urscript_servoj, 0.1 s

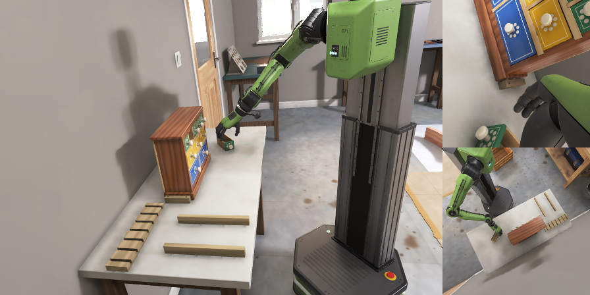R joints -38 60 109 -46 46, 328 -486 82, -4 -42 -91, 100 -9 0, 70, tips 16 5 124, 21 89 126, 4 89 125, -12 90 122. Torso joints 799. Base. Camera 966 729 663, -40 -82 -42, -87 48 -11
servoj([-0.6577, 1.0501, 1.9038, -0.7991, 0.8049])
rq_move(70)
set_thumb([0.016, 0.005, 0.124])
set_index([0.021, 0.089, 0.126])
set_middle([0.004, 0.089, 0.125])
set_ring([-0.012, 0.090, 0.122])
set_torso([0.799])
set_base([0.000, 0.000, 0.0000])

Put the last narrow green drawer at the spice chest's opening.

servoj([-0.6013, 0.9592, 1.8134, -0.7385, 0.7020])
set_thumb([0.015, 0.004, 0.124])
set_base([0.000, 0.000, -0.0003])
